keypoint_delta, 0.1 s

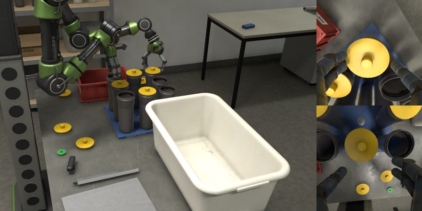R -191 743 1584, 14 99 -6, 42 -12 -90, 80, tips 0 -49 145, 12 48 147, -12 48 147. L 6 798 1781, -5 100 1, 90 4 -43, 79, tips 0 49 146, 12 -47 147, -12 -48 147. Base. Camera 1038, 2 50 86, 100 -4 0

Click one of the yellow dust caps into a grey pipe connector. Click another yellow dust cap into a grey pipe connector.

R474513484498503494538490510t500500500i500500500m500500500 L500488500503500497495499501t500500500i500500500m500500500 B500500500
